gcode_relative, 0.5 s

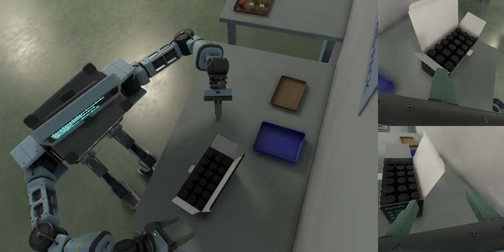R 705 -63 1053, 28 86 -43, 91 -10 39, 85. L 532 344 1039, 49 -66 -57, -80 -60 0, 0. Base. Camera 982 -113 2136, -41 28 -86, 75 65 -14

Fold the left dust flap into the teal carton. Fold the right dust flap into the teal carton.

T1 G91 G1 X1.2 Y-3.4 Z-36.6 A0.0 B0.0 C0.0 S84.3
T2 G91 G1 X-0.8 Y0.5 Z-36.9 A0.4 B0.3 C0.5 S0.1
